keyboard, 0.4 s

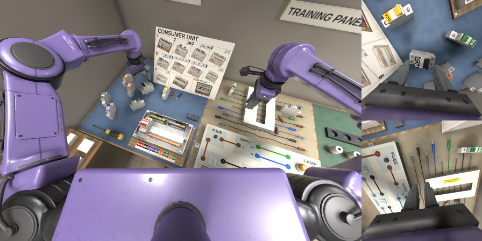R 297 430 291, 1 100 0, 36 0 93, 18. L -213 518 515, 0 100 0, -82 0 -57, 60. Base. Head 0 64. Camera 621, 0 90 44, 100 0 0

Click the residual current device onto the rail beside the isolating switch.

L> f28 q1
